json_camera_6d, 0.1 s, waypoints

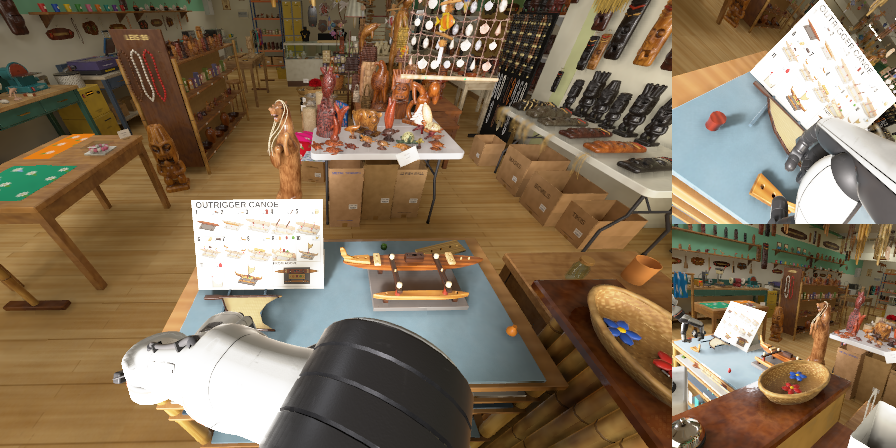R -255 339 690, 17 77 62, -1 -62 78, 24, tips 23 35 155, 24 98 156, 9 62 105, -14 57 94, -31 55 85. Base. Camera 757, 0 -78 -62
{"arm": {"position": [-0.255, 0.339, 0.690], "rotation": [-0.985, 0.140, 0.098, -0.011, -0.624, 0.781], "gripper": 0.024, "thumb": [0.023, 0.035, 0.155], "index": [0.024, 0.098, 0.156], "middle": [0.009, 0.062, 0.105], "ring": [-0.014, 0.057, 0.094], "little": [-0.031, 0.055, 0.085]}, "base": [0.000, 0.000, 0.000]}

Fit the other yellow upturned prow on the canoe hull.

{"arm": {"position": [-0.255, 0.347, 0.697], "rotation": [-0.988, 0.125, 0.092, -0.006, -0.623, 0.782], "gripper": 0.024, "thumb": [0.023, 0.035, 0.155], "index": [0.023, 0.099, 0.156], "middle": [0.009, 0.062, 0.105], "ring": [-0.014, 0.058, 0.093], "little": [-0.030, 0.055, 0.085]}, "base": [0.000, 0.000, 0.000]}
